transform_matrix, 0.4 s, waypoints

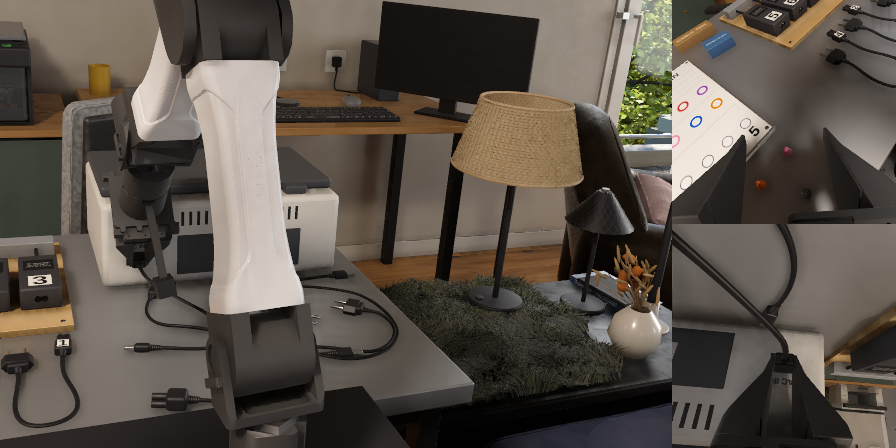R 536 -270 856, 71 -1 -70, 1 100 -1, 18. L 302 369 879, 63 -52 -58, -70 -71 -12, 75. Camera -444 -125 1270, 86 -38 -34, -37 -92 8
right matrix: -0.699 0.008 0.715 0.536 0.000 1.000 -0.011 -0.270 -0.715 -0.008 -0.699 0.856; gripper: 0.018
left matrix: 0.346 -0.697 0.628 0.302 -0.478 -0.707 -0.521 0.369 0.807 -0.120 -0.578 0.879; gripper: 0.075

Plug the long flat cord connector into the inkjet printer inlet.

right gripper: 0.058
